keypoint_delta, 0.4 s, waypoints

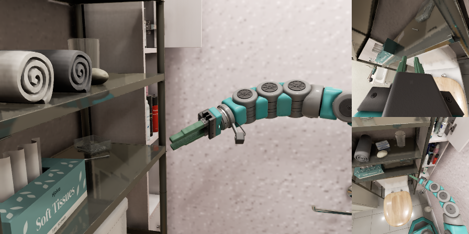R -4 247 818, -86 34 -38, 7 81 58, 20. Camera 1224, 0 21 98, 100 1 0

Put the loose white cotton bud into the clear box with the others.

R433472490505525506493500528
